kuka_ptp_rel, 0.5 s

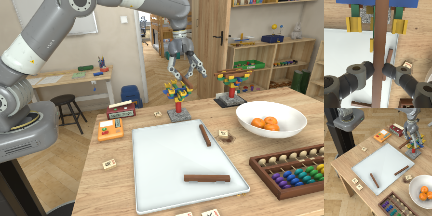R joints 19 42 33 69 -49 86 4, 733 1 277, 6 -1 -100, 96 -27 6, 10, tips 0 -17 175, 30 103 173, 0 16 178, -30 96 176. Torso joints 714. Base. Camera 276 -743 552, 37 81 -45, 89 -44 -7

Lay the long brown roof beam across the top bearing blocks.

PTP_REL {A1 -9.81, A2 7.56, A3 -0.18, A4 -7.39, A5 -3.72, A6 0.53, A7 7.45}
GRIP(0.0)
SET_torso({t1 -0.8})
